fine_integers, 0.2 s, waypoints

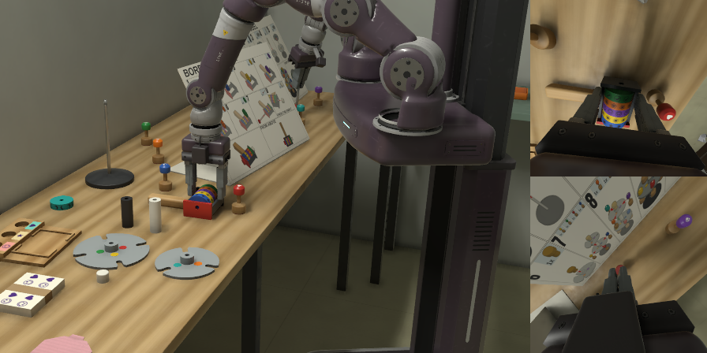R 142 -705 110, 18 -32 -93, -88 -48 -1, 7. L 437 -5 40, -1 1 -100, -93 36 1, 58. Base. Camera 461 1453 643, -10 -93 -36, -100 9 2
14155,-70511,10972,25067,-14971,4780,703,43733,-530,4041,17738,-25917,-177,5835,0,0,0

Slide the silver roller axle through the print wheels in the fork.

13539,-68559,14904,25418,-15451,4391,35,43723,-513,4054,17737,-25917,-171,5835,13,-8,3
